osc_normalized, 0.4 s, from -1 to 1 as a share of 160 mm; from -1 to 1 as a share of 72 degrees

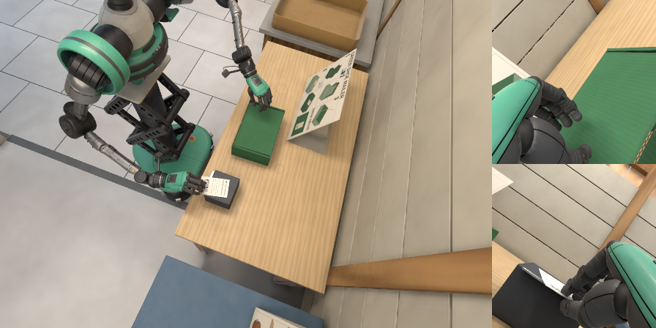R 422 -339 882, 79 19 -58, 56 13 82, 2, tips 15 36 125, 21 52 126, 4 54 126, -13 51 122, -28 51 109. L 513 68 937, 21 -13 -97, -83 50 -24, 30, tips 15 -24 124, 21 -69 125, 4 -69 125, -12 -70 122, -28 -72 110. Base. Camera 635 -632 1840, -7 42 -91, 94 34 8

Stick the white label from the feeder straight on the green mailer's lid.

[0.000, 0.000, 0.000, 0.000, 0.000, 0.000, 1.00, 0.009, 0.053, -0.019, -0.004, -0.022, -0.006, 0.002, -0.009, -0.004, 0.001, -0.008, -0.009, 0.000, 0.000, 0.000, 0.000, 0.002, 0.000, 0.001, 0.001, -0.003, 0.37, 0.000, 0.000, 0.000, 0.000, 0.000, 0.000, 0.000, 0.000, 0.000, 0.000, 0.000, 0.000, 0.000, 0.000, 0.000, 0.000, 0.000, 0.000]
